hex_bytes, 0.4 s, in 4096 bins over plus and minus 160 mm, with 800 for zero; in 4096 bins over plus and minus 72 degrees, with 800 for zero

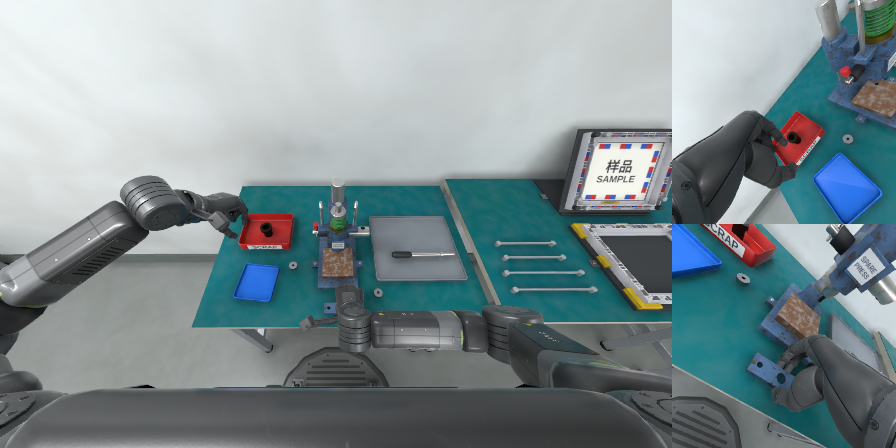R 21 689 214, 0 100 0, -2 0 100, 27, tips 14 24 124, 24 67 125, 6 67 125, -10 40 65, -22 39 59. L -253 471 350, 0 100 0, -34 0 -94, 17, tips 15 -25 124, 15 -69 125, 7 -43 74, -10 -40 66, -22 -39 59. Base. Head 0 52. Camera 1444, 0 79 61, 100 0 0

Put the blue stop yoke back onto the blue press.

80280366B800800800E4983691D7397EA7597B07F67647AF8018007DE80A80D7DC7FE7F9803800800800D38800800800800800800800800800800800800800800800800800800800800
